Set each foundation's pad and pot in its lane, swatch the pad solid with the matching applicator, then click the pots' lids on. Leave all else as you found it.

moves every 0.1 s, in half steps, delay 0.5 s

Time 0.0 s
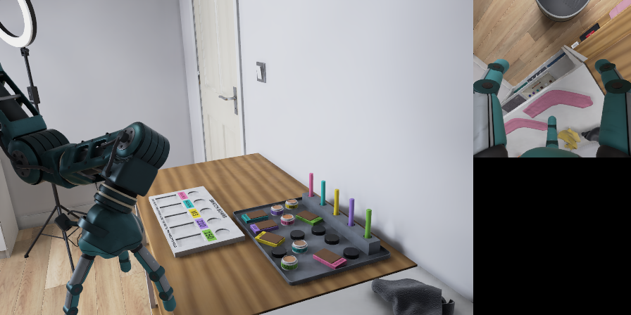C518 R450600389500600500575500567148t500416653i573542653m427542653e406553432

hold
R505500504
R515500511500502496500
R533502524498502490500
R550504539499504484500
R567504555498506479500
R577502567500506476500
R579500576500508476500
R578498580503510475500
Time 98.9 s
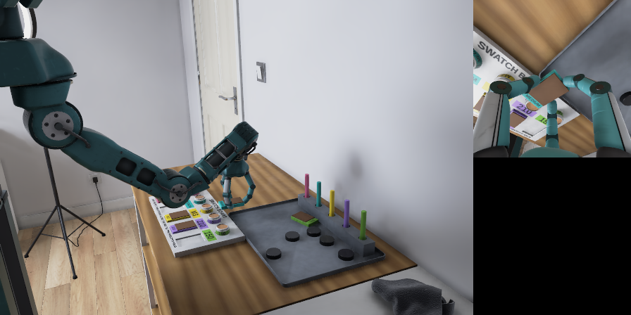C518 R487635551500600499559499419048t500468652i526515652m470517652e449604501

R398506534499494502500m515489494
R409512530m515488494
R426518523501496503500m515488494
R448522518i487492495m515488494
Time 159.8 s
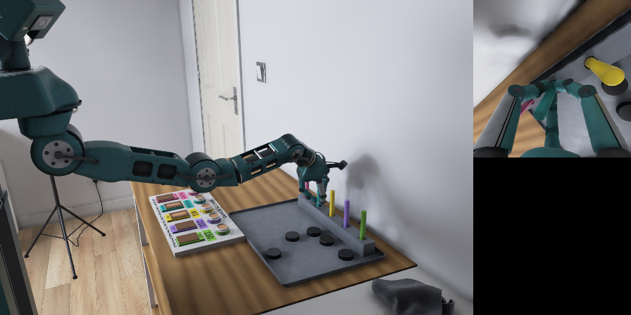C518 R559635544522596519429529436009t500488653i512507653m489506652e473590496

Rt499509496i488498495m511492493
Rt499506497i491498496m508494495
Rt500502499i497499499m503498499
Rt500499500i501500500m499500500
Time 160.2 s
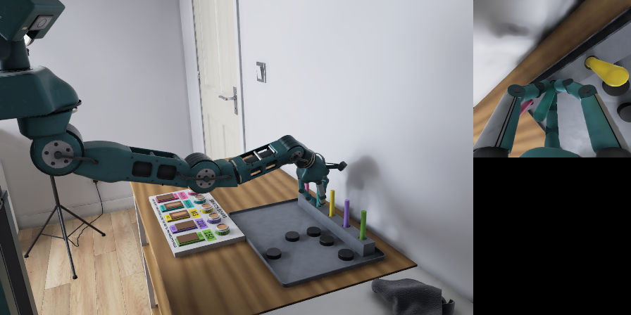C518 R559635544522596519429530436009t500488652i511507652m489506652e473590496

R500504500500498500500t500499500i501501500
R500502500t500498500i502501500m499501500
R501488498t500498500i502501500m498501500
R500466500500502500500t500493500i505503500m495503500
R500434500t500489500i509505500m491505500
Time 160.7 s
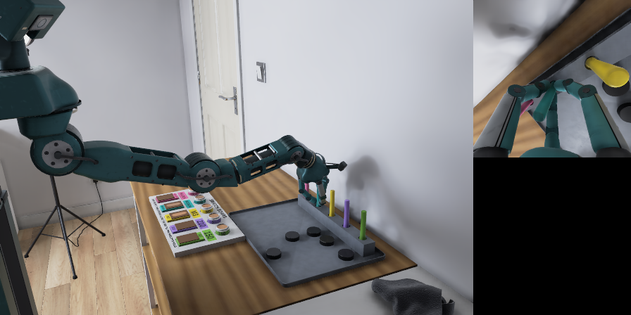C518 R559635544522596519429530436010t500487653i512507652m488507652e473590496

R498410504i507504500
R492404523501500498500i505503500
R482416544
R473446563501500498500
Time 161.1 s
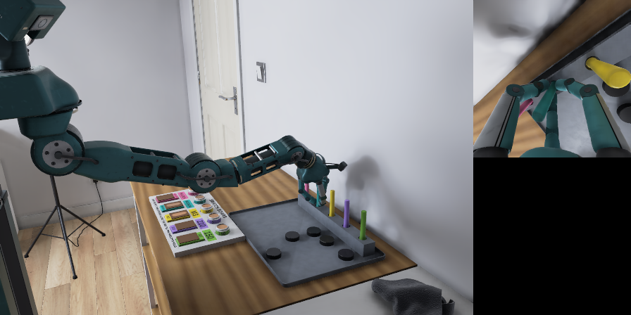C518 R559635544522596520429529436014t500485653i514508652m487508652e473590496

R471474568503500497500
R476500557
R484514539
R493516519
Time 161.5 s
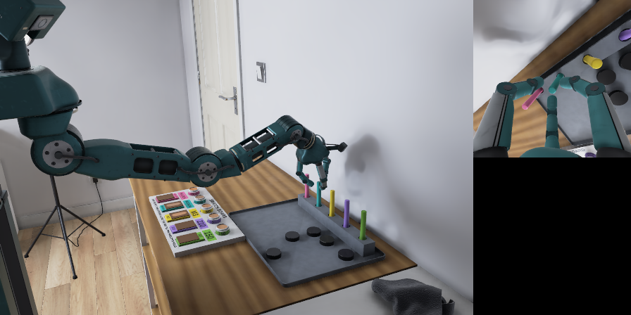C518 R559619546523595520429530437033t500475653i521512652m479512652e474585497

R497512507
hold
hold
hold
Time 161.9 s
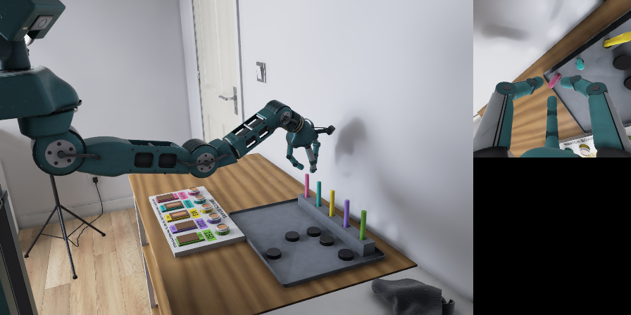C518 R553612559524595521429532437034t500474653i522513652m478513652e471582505

R501508498
R501518498
R501534498
R500546500499500502500
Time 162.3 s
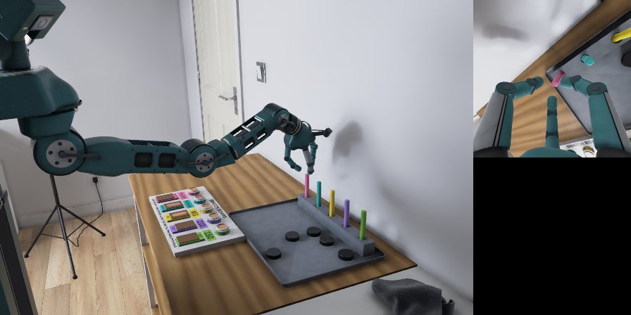C518 R552614561524595521429532437035t500474653i522513652m478513652e471583506

R500554500
R500554500497500501500
R500552500
R500546500499500502500
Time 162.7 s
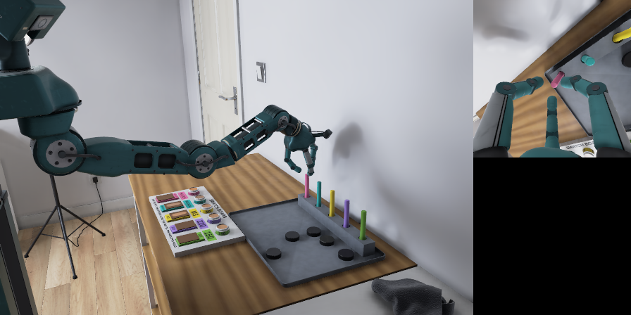C518 R552616561524595521429532437035t500474653i522513652m478513652e470585505

R500536500
R501524498
R500514500
R500508500
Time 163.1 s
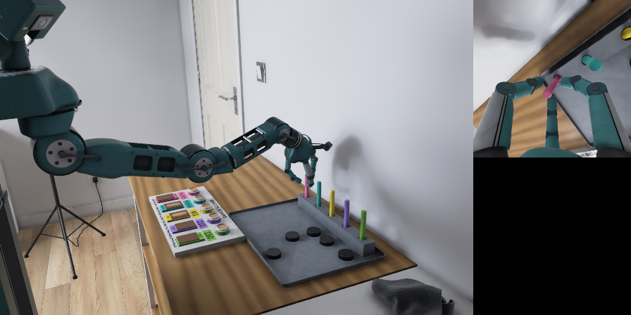C518 R552626561523595520429531437035t500474653i522513652m478513652e470586505

hold
hold
R500500500t500504499i498499500m502499500
Rt500506499i496498500m504498500
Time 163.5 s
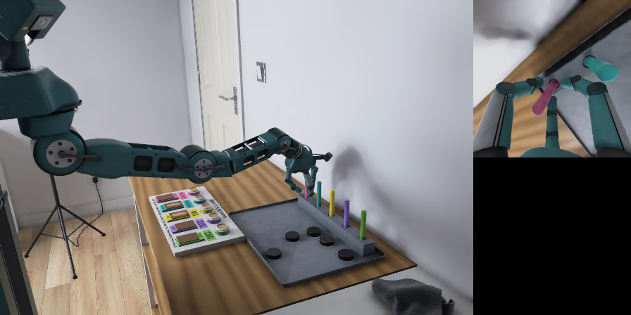C518 R552635561522595520429530436035t500474653i522513652m478513652e469587505

hold
Rt500505500i496498500m504498500
Rt500504500i496498500m504498500
Rt500504500i496498500m504498500
Rt500504500i496498500m504498500
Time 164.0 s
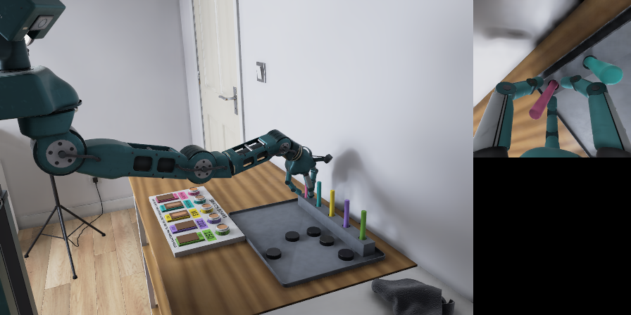C518 R552635561522595520429530437032t500476653i521512652m479512652e470587505

Rt500504500i496498500m504498500
Rt500504500i496498500m504498500
Rt500504500i496497500m504498500
Rt500499500i496497500m500500499
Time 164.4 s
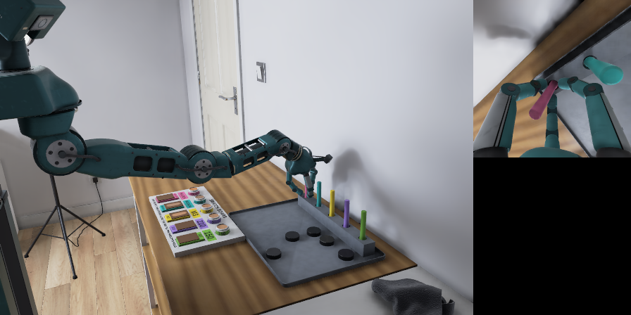C518 R552635561522595520429530437021t500482652i517510652m483510652e470587505

Rt500501499i499499499m502499499
Rt500509496i490494494m511493494
Rt500516492i483490488m519489488
R500498500t500515492i482490488m519489488
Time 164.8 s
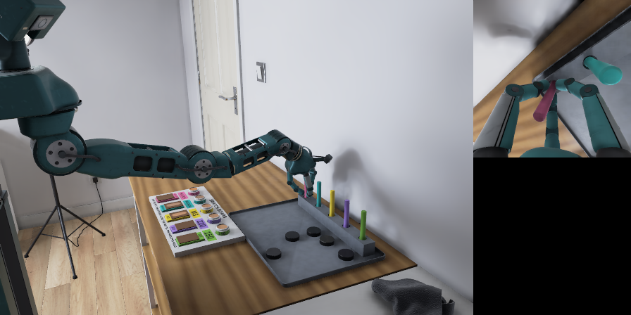C518 R552635561522595520429530437013t500486652i513507653m486508653e470587505

R500484500m519489488
R500466500497498501500
R495440502497496501500
R483424508499492502500
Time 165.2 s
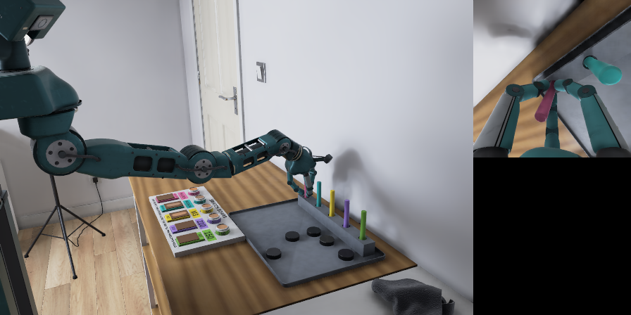C518 R552635561522595520429530437009t500488652i511506652m488507652e470587505

R450438517499484502500
R419464527497474501500
R401486533497470501500t500514493i481489488m520488488
R398494534498468504500t500516491i479488485m522487485
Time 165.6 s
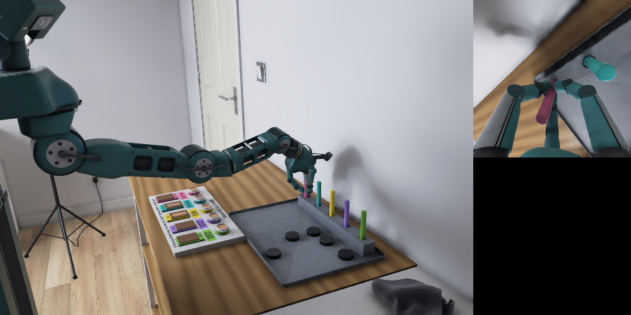C518 R552632561522596519429529436008t500489652i510506652m488507652e470586505

R397500536498468504500t500518489i477487483m524486483
R400502535497468503500t500519488i476486482m525485481
R398504534497470503500t500519489
R398502534498470504500
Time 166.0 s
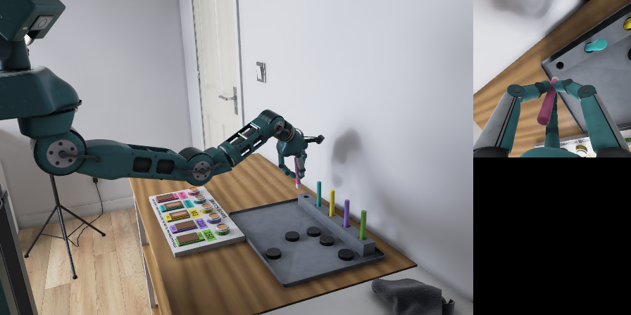C518 R540619565519596521439528426008t500489651i510506652m488507652e465594507

R400502535499468502500
R400502535497468501500
R398502534497470503500t500516491i479488485m523486485
R398502534497470503500t500514492i481490487m520488487
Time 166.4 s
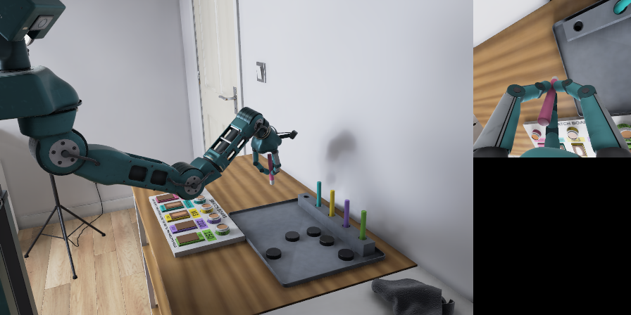C518 R519619572513597523457526414007t500489651i510506651m488507652e457603510

R400502535497470501500t500513493i483491489m518489488
R400502535497470501500i483491489
R400502535497470501500i483491489m519489488
R403504534499470502500
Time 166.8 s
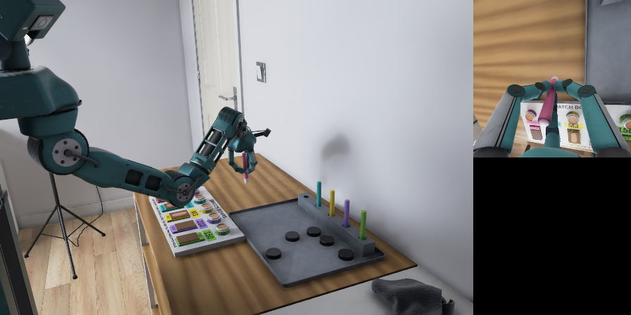C518 R497619580507597524477525406007t500489651i510506651m488507652e450608514

R411510531499472502500
R421516527497474501500
R442520520497482501500
R464522512499488502500
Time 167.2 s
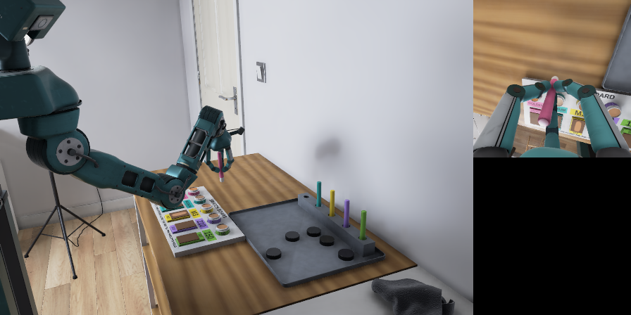C518 R475620587502597523498523403008t500489651i510506652m488507652e441611518

R481516507
R493510501
hold
hold
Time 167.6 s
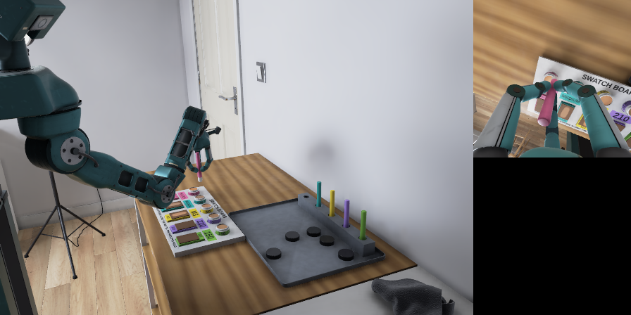C518 R457622593497598521517521404008t500489651i510506652m488507652e435612521

hold
hold
R503504499
R504510495498500499500
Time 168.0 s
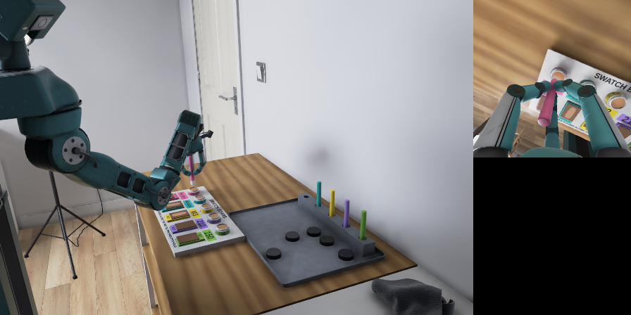C518 R453625594496598521520521404008t500489651i510506652m488507652e433614521

R503518495
R502520496i482491489
R501516498i482491489
R501508498i482491489m519488488
R501506498i481491488m520488487
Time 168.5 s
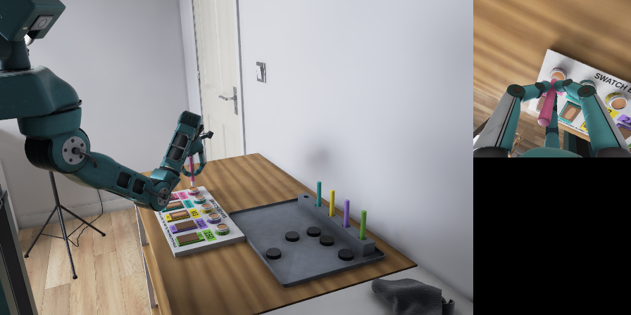C518 R454626594496598520520521404008t500489651i510506652m488507652e433614521

R501504498500500500500t499516491i479489486m522486485
R500494500t499518490i476488484m524485483
R495482497t499519489i475487482m526484481
R476480491t499516491i478489485m523486484
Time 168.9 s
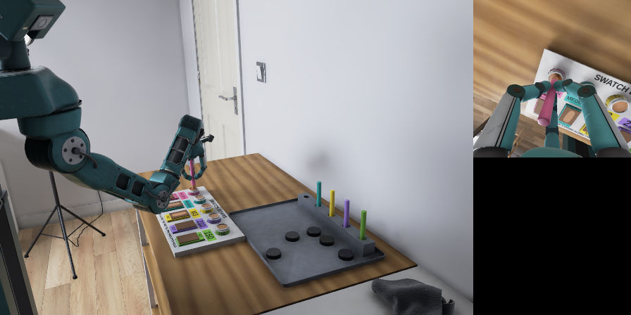C518 R454629593496598520520521404008t500489651i510506652m488507652e433615520

R456488482t499513493i483492489m519488488
R443498476i483492489m519488488
R442506478i482492489m519488488
R444516478i482492489m519488488
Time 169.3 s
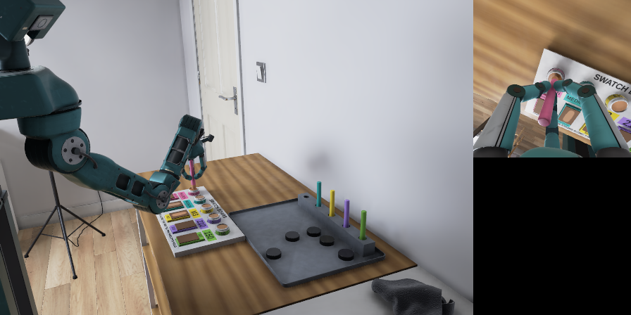C518 R454628593496598520520521404007t500489651i510506651m488507652e433616519

R451522482t499513493i482492489m519488488
R466522487t499513493i482492489
R480518491t499513493i482492489
R479508493t499513493i482492489
